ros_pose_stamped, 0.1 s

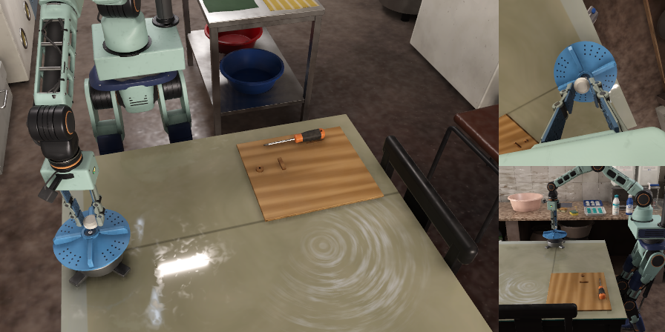R 632 -153 168, 0 2 -100, -24 -97 -2, 34. Base. Camera 1370 12 1009, -68 20 -71, 26 96 2
pose: {position: {x: 0.6324, y: -0.1527, z: 0.1675}, orientation: {x: -0.993, y: 0.122, z: 0.000, w: 0.009}}
gripper: {position: 0.0343}
base: {forward: 0.0000, left: 0.0000, turn_left: 0.000}

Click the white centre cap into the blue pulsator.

pose: {position: {x: 0.6346, y: -0.1633, z: 0.1598}, orientation: {x: -0.992, y: 0.124, z: -0.004, w: 0.006}}
gripper: {position: 0.0000}
base: {forward: -0.0001, left: -0.0001, turn_left: 0.000}
